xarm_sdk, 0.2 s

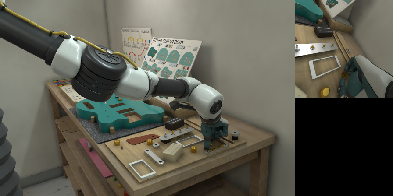R 351 -693 844, 1 0 -100, 98 -22 1, 15, tips 17 26 107, 17 68 108, 7 44 74, -10 40 66, -21 39 59. Base. Camera -462 -683 1272, 93 22 -30, 21 -98 -7
arm.set_servo_cartesian([351.1, -692.6, 843.8, 179.5, 0.0, 77.2])
arm.set_gripper_position(129)
arm.move_thumb(17.4, 26.2, 106.6)
arm.move_index(17.1, 67.7, 107.6)
arm.move_middle(6.6, 43.8, 73.7)
arm.move_ring(-9.8, 40.2, 65.8)
arm.move_little(-21.1, 39.3, 59.3)
base.move(0.0, 0.0, 0.0)

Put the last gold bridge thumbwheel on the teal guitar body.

arm.set_servo_cartesian([350.9, -692.5, 843.0, 179.6, 0.0, 77.2])
arm.set_gripper_position(70)
arm.move_thumb(17.4, 31.2, 106.6)
arm.move_index(17.1, 62.7, 107.6)
arm.move_middle(6.6, 43.8, 73.8)
arm.move_ring(-9.9, 40.2, 65.7)
arm.move_little(-20.8, 39.3, 59.2)
